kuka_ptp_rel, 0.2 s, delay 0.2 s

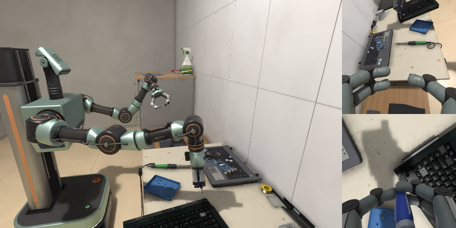R joints 80 20 27 3 -100 94, 698 -460 111, 14 -5 -99, -38 -92 -1, 2, tips 0 -11 129, 12 3 130, -12 13 130. L joints 64 3 84 54 -115 27, 625 93 272, 25 -71 -66, -93 0 -36, 26, tips 0 22 130, 12 -21 131, -12 -21 131. Torso joints 243. Camera 486 -1007 575, 16 94 -30, 98 -17 -1

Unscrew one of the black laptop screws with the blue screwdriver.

R: PTP_REL {A1 0.96, A2 0.06, A3 -2.00, A4 -0.15, A5 0.96, A6 -9.13}
R: GRIP(0.0)
L: PTP_REL {A1 0.03, A2 -0.03, A3 -0.05, A4 -0.05, A5 0.00, A6 -0.02}
L: GRIP(26.7)
